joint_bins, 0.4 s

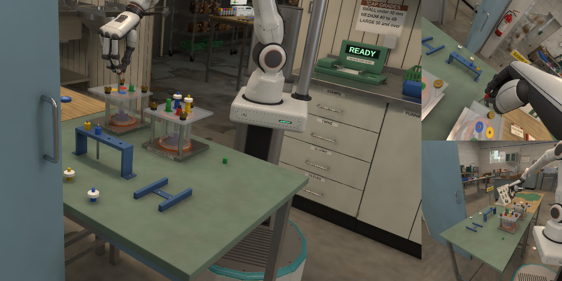R joints 71 11 106 29 50 -88, 357 -499 260, 2 -2 -100, 92 -39 3, 8, tips 21 50 177, 34 80 179, 9 78 178, -14 61 80, -31 60 72. Torso joints 540. Base. Camera 1745 91 611, -92 -16 -37, -21 97 11

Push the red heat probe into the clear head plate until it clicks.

163 127 123 122 155 96 0 128 128 128 128 128 128 128 128 128 128 128 128 128 128 128 128 128 128 128
